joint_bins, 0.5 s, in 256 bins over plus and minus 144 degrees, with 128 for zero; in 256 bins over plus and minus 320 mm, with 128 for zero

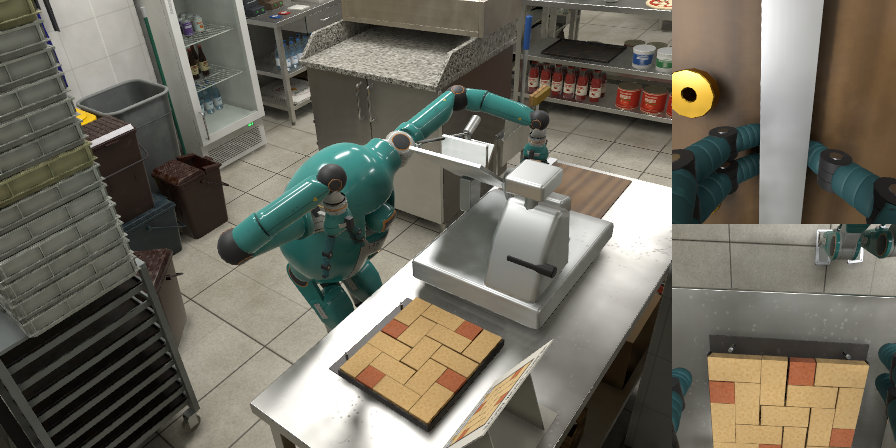R joints 134 118 -66 128 131 -115 -40, 271 -358 261, 0 0 -100, 0 100 0, 126, tips 0 -75 146, 12 74 147, -12 74 147. L joints 83 107 -74 82 -72 76 -11, 437 597 27, 0 -1 -100, 100 -10 0, 24, tips 0 21 145, 12 -21 146, -12 -21 146. Torso joints 402. Base. Camera 1067 -1296 1190, -54 63 -56, 80 59 -12

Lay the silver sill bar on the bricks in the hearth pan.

128 128 128 128 128 128 128 255 128 128 128 128 128 128 128 128 128 130 133 132 128 129 135 121 18 128 128 128 128 129 128 128 128 128 128 128 128 128
